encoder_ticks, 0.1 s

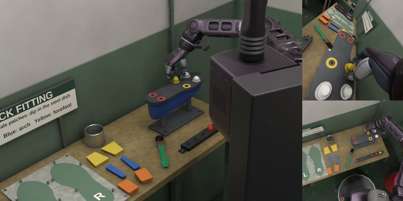R joints 86 23 -94 62 122 -63 -63, 565 -16 160, 0 0 -100, -6 100 0, 18, tips 13 18 104, 13 61 105, 5 36 62, -8 34 56, -18 33 50. Torso joints 701. Base. Camera -838 569 959, 82 -28 -50, -35 -93 -5
3030,2306,973,2758,3441,1326,1330,18,13,18,104,13,61,105,5,36,62,-8,34,56,-18,33,50,701,0,0,2048

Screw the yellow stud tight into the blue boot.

3029,2258,974,2660,3486,1227,1168,10,13,24,104,13,55,105,6,36,62,-8,34,55,-18,33,49,701,0,0,2048
